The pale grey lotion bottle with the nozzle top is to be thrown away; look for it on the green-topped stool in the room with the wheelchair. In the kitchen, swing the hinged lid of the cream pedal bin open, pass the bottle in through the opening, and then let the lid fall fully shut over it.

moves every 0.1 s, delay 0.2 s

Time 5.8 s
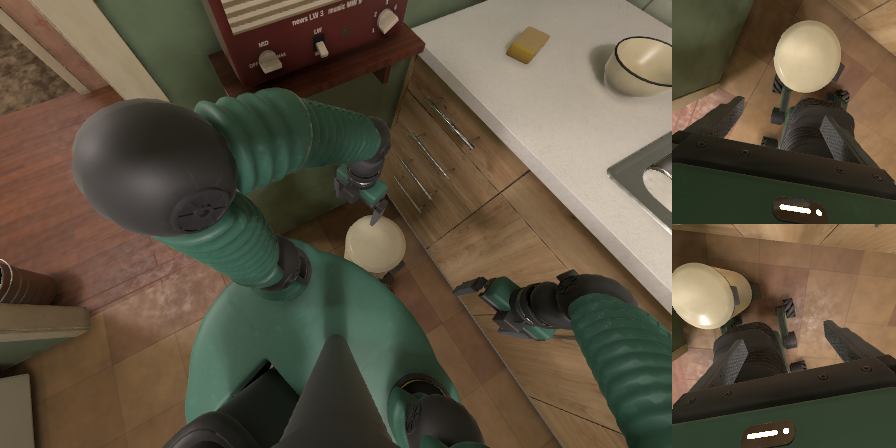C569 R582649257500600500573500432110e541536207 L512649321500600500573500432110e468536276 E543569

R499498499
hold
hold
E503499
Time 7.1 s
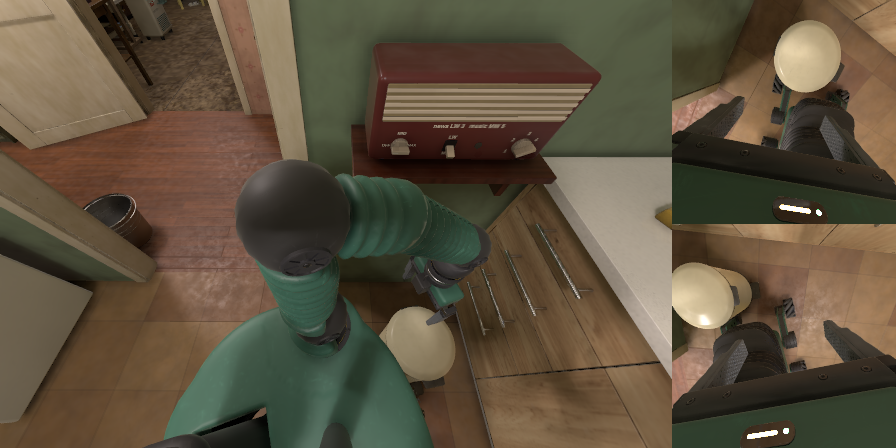C554 R579653205500600500526500403110e518540185 L555653296500600500525500403110e493540281 E575554

hold
hold
hold
hold
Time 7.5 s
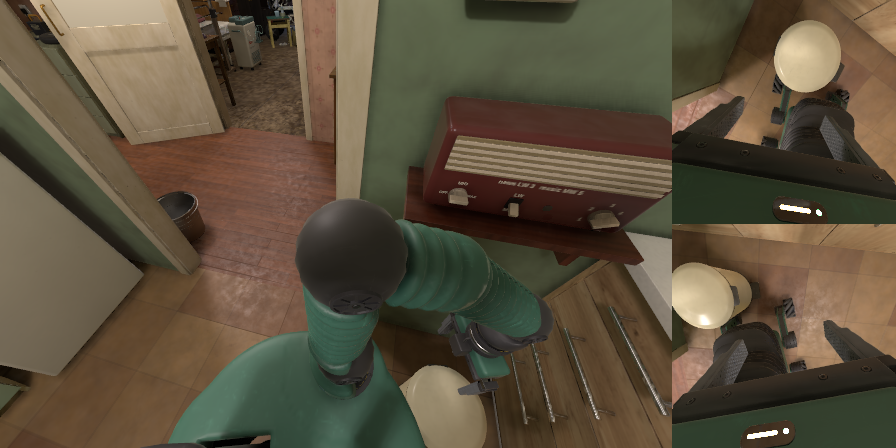C549 R573654189500600500508500400110e509541181 L565654284500600500507500400110e502541280 E586549

hold
E498500
E484499
E459496
E428494
E398491
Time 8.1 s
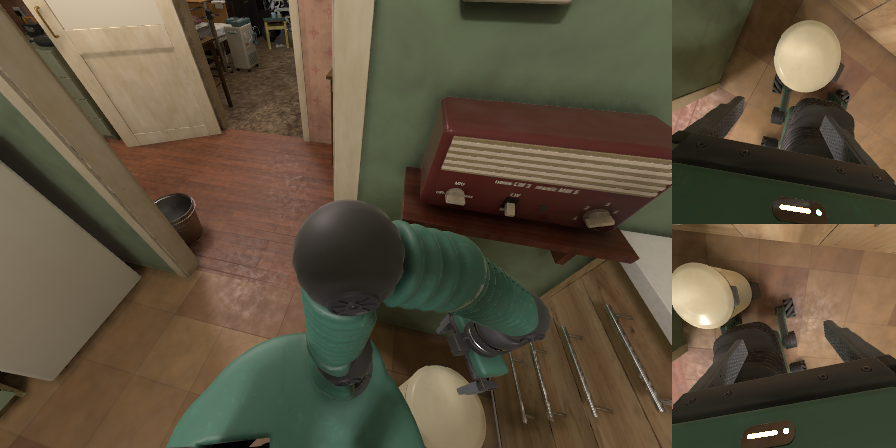C548 R574655191500600500511500401110e510542181 L564655286500600500511500401110e500542280 E584549

E372489
E354487
E344487
E343487
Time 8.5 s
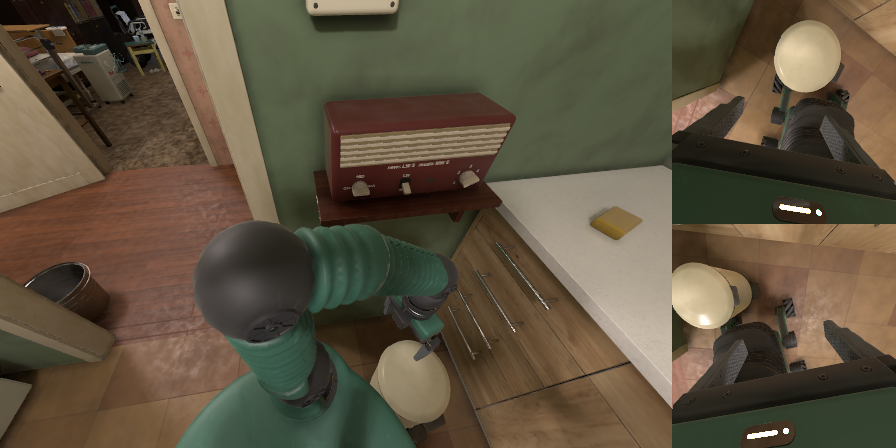C546 R584655227500600500553500415110e531542191 L534655308500600500553500415110e479542275 E558546

E350487
E367488
E392490
E423493
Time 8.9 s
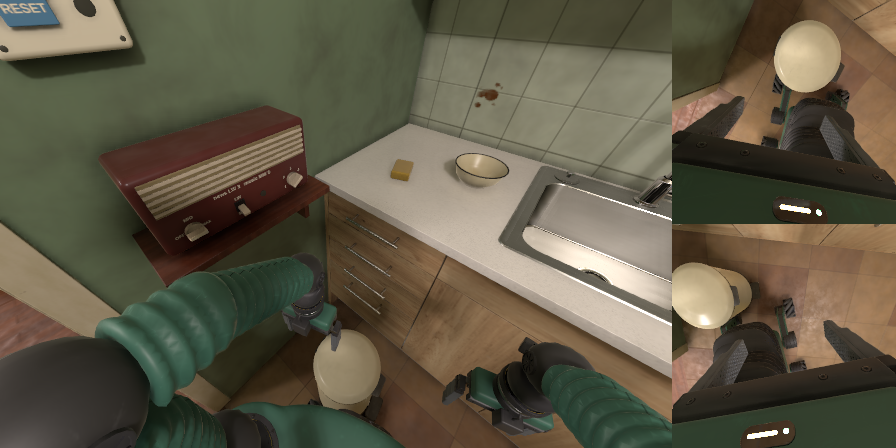C543 R567656280500600500594500467110e549543219 L478656312500600500594500466110e455543252 E520543

E455496
hold
hold
hold
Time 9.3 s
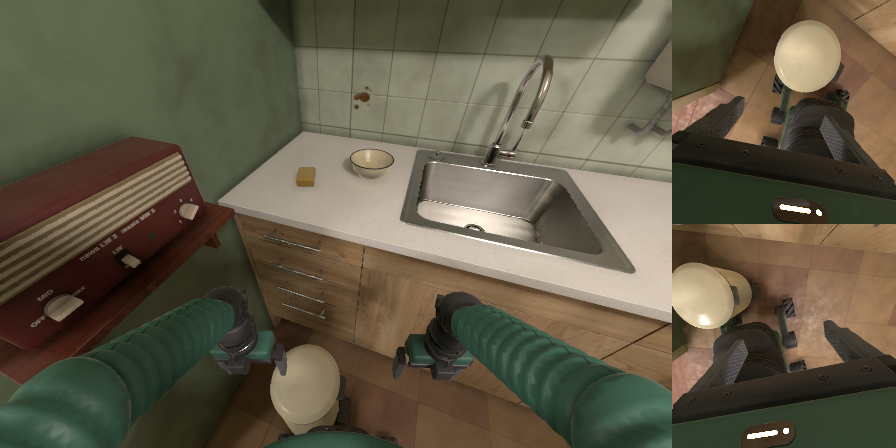C541 R547657299500600500600500499110e550544235 L452657301500600500600500499110e450544237 E501541

hold
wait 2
B499500501
B490500508
B476499520
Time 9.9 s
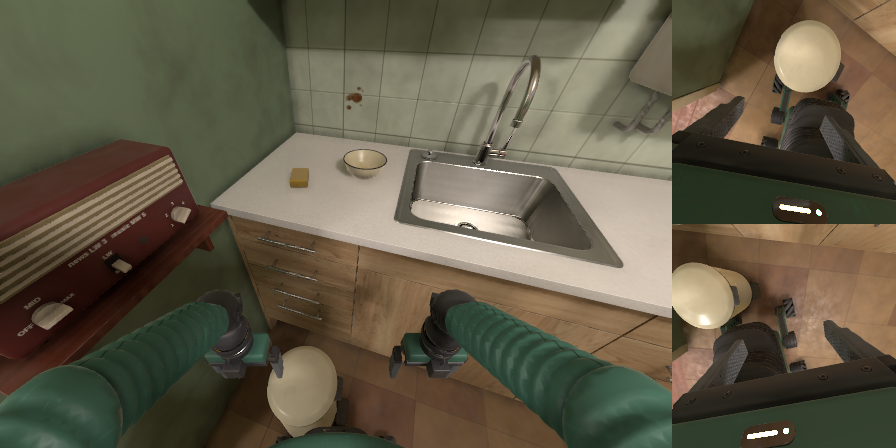C541 R546657300500600500600500500110e550544236 L451657300500600500600500500110e450544236 E500541

B461498531
B450497539
R500498498 B445496544
B447496544
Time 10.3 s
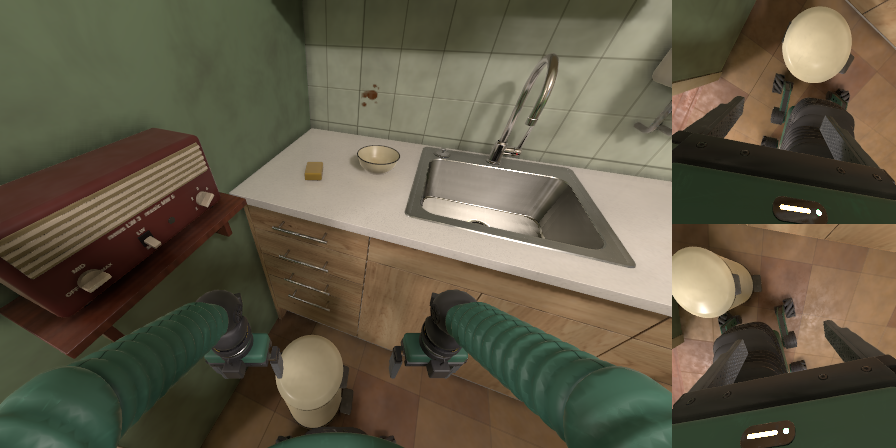C541 R546657300500600500600500500110e550544237 L451657299500600500600500500110e451544239 E500541

B454497538
B465498529
B479499517
B492501508
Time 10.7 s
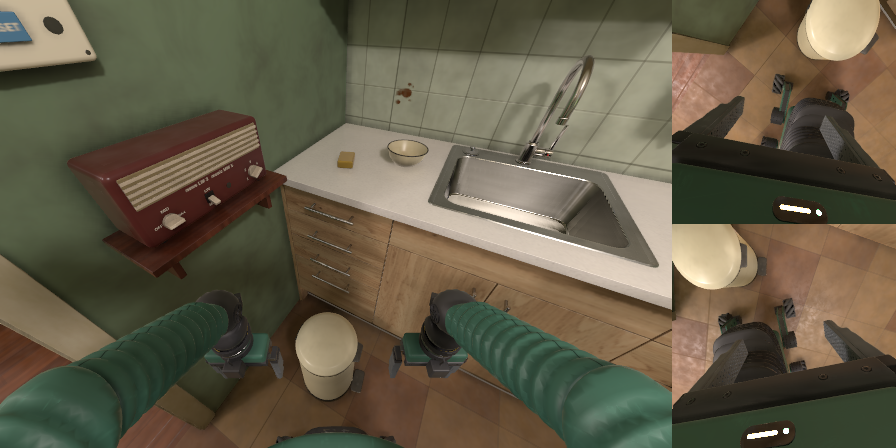C541 R546657301500600500600500500110e550544238 L451657300500600500600500500110e451544239 E500541

B497506511
B494512523
B489519536
B485524548
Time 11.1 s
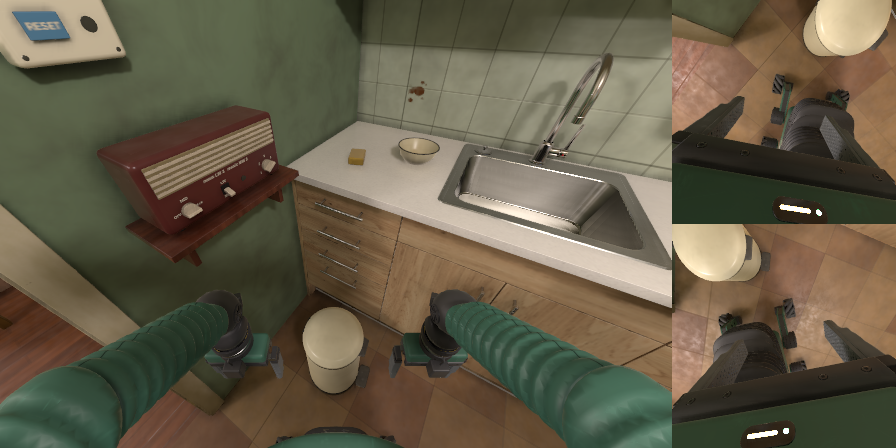C541 R545657300499600500600501500110e549544235 L450657300500600500600500500110e450544236 E500541

B481529558
B478532566
B476535571
B475536574
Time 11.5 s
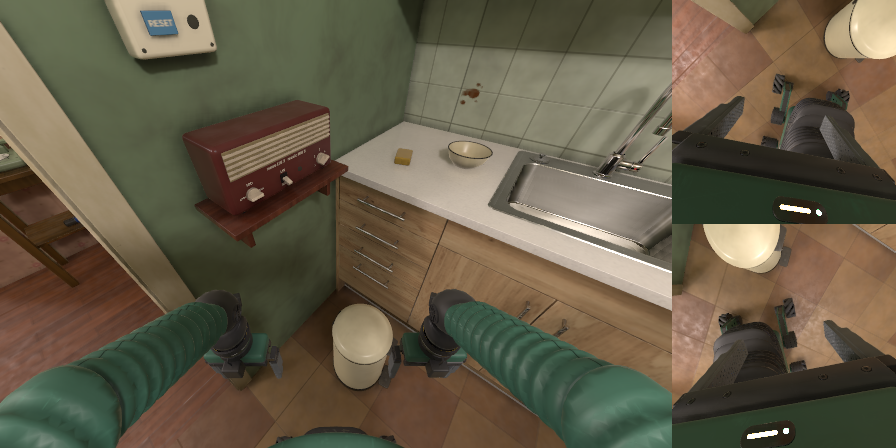C541 R545657300500600500600500500110e551544235 L450657300500600500600500500110e452544238 E500541

B475536575
B476535573
B477533568
B479530561
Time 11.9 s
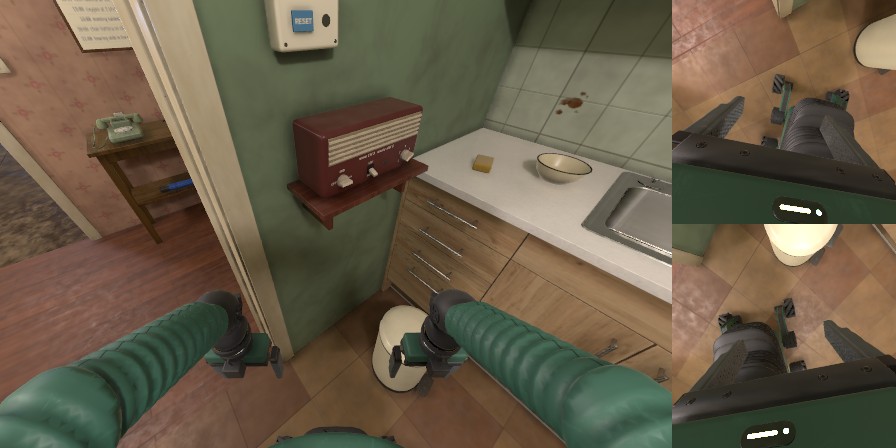C541 R546657300500600500600500500110e553544236 L451657300500600500600500500110e453544238 E500541

B483526552
B487521542
B491515530
B495508516
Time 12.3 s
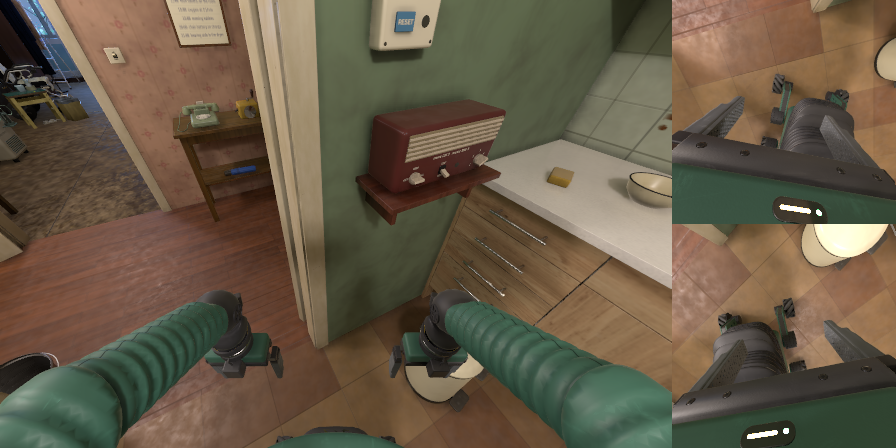C541 R547657300500600500600500500110e552544236 L452657300501600500600499500110e453544238 E500541

B500503508
B505505511
B512511522
B519518536
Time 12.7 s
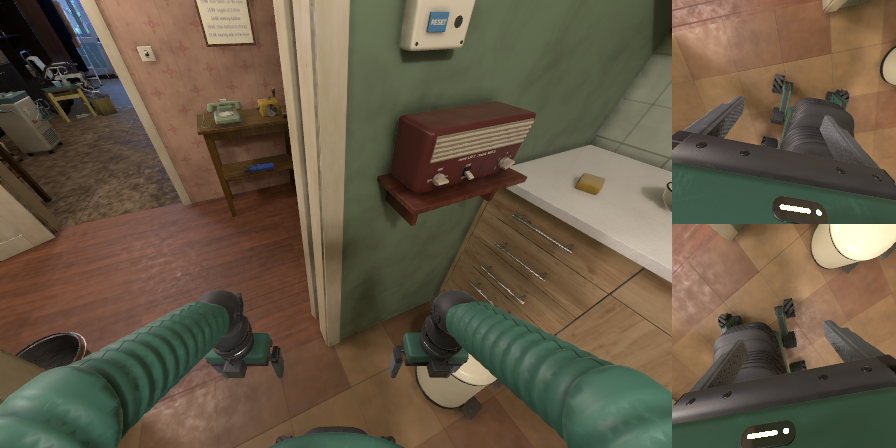C541 R547657300500600500600500500110e551544236 L452657300500600500600500500110e451544236 E500541

B525524548
B529529558
B532533565
B534535571
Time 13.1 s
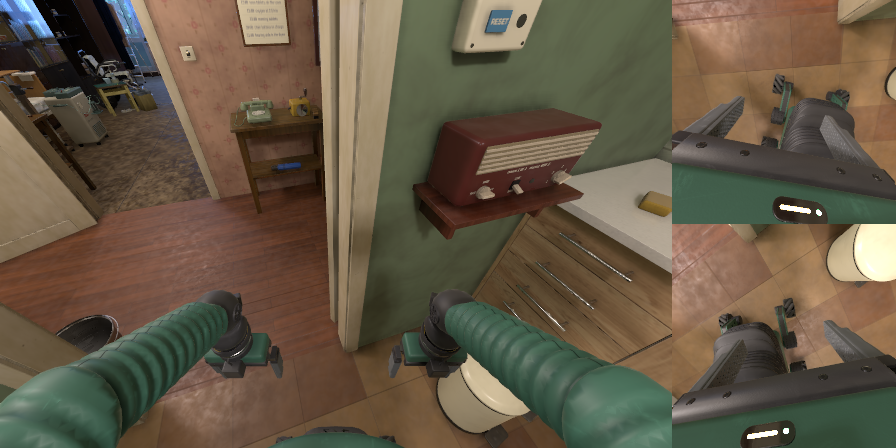C541 R545657300499600500600501500110e550544233 L450657300500600500600500500110e451544235 E500541

B536537574
B536537575
B535536573
B533533568
